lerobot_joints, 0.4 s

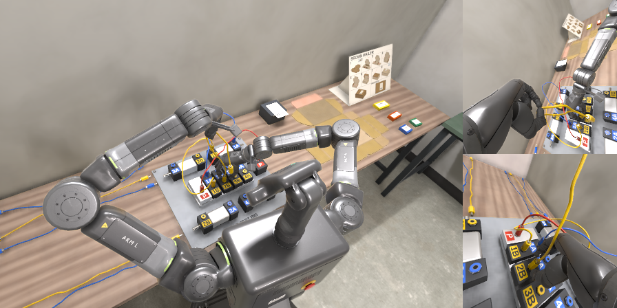R joints 101 42 -113 113 78 -29 28, 438 -41 904, -6 17 -98, 61 79 9, 27, tips 15 26 124, 25 67 125, 6 69 125, -10 42 58, -22 41 53. L joints 143 42 -96 114 106 -61 40, 389 47 1243, 15 -12 -98, -76 62 -19, 0, tips 18 -38 107, 19 -53 108, 7 -45 63, -10 -43 56, -22 -42 51. Torso joints 275. Base. Camera -171 291 1863, 56 -32 -76, -39 -92 10
{"right_j1.pos": 101.4, "right_j2.pos": 41.6, "right_j3.pos": -113.3, "right_j4.pos": 112.9, "right_j5.pos": 77.6, "right_j6.pos": -28.8, "right_j7.pos": 28.4, "right_grip.pos": 29, "right_thumb_x.pos": 15.5, "right_thumb_y.pos": 25.5, "right_thumb_z.pos": 123.9, "right_index_x.pos": 24.5, "right_index_y.pos": 67.2, "right_index_z.pos": 125.1, "right_middle_x.pos": 6.0, "right_middle_y.pos": 68.8, "right_middle_z.pos": 125.2, "right_ring_x.pos": -10.2, "right_ring_y.pos": 41.7, "right_ring_z.pos": 58.4, "right_little_x.pos": -22.2, "right_little_y.pos": 40.8, "right_little_z.pos": 53.2, "left_j1.pos": 143.2, "left_j2.pos": 41.9, "left_j3.pos": -96.3, "left_j4.pos": 113.8, "left_j5.pos": 106.1, "left_j6.pos": -60.8, "left_j7.pos": 39.8, "left_grip.pos": 0, "left_thumb_x.pos": 17.6, "left_thumb_y.pos": -38.3, "left_thumb_z.pos": 107.2, "left_index_x.pos": 19.0, "left_index_y.pos": -52.5, "left_index_z.pos": 108.4, "left_middle_x.pos": 6.7, "left_middle_y.pos": -45.0, "left_middle_z.pos": 62.5, "left_ring_x.pos": -10.1, "left_ring_y.pos": -42.7, "left_ring_z.pos": 55.7, "left_little_x.pos": -22.0, "left_little_y.pos": -42.0, "left_little_z.pos": 50.7, "t1.pos": 275.3, "forward.pos": 0.0, "left.pos": 0.0, "turn_left.pos": 0.0}

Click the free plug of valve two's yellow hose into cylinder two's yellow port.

{"right_j1.pos": 109.0, "right_j2.pos": 48.1, "right_j3.pos": -110.8, "right_j4.pos": 115.7, "right_j5.pos": 92.5, "right_j6.pos": -34.5, "right_j7.pos": 17.4, "right_grip.pos": 31, "right_thumb_x.pos": 15.5, "right_thumb_y.pos": 24.6, "right_thumb_z.pos": 123.9, "right_index_x.pos": 23.5, "right_index_y.pos": 69.2, "right_index_z.pos": 125.0, "right_middle_x.pos": 6.0, "right_middle_y.pos": 69.5, "right_middle_z.pos": 125.4, "right_ring_x.pos": -10.1, "right_ring_y.pos": 40.6, "right_ring_z.pos": 63.7, "right_little_x.pos": -22.0, "right_little_y.pos": 40.2, "right_little_z.pos": 57.6, "left_j1.pos": 143.2, "left_j2.pos": 41.8, "left_j3.pos": -96.2, "left_j4.pos": 113.9, "left_j5.pos": 106.1, "left_j6.pos": -60.8, "left_j7.pos": 39.9, "left_grip.pos": 0, "left_thumb_x.pos": 18.4, "left_thumb_y.pos": -47.3, "left_thumb_z.pos": 101.5, "left_index_x.pos": 20.8, "left_index_y.pos": -43.9, "left_index_z.pos": 102.7, "left_middle_x.pos": 6.7, "left_middle_y.pos": -44.7, "left_middle_z.pos": 63.2, "left_ring_x.pos": -10.7, "left_ring_y.pos": -42.2, "left_ring_z.pos": 56.3, "left_little_x.pos": -21.6, "left_little_y.pos": -42.0, "left_little_z.pos": 50.6, "t1.pos": 275.4, "forward.pos": 0.1, "left.pos": -0.1, "turn_left.pos": 0.0}
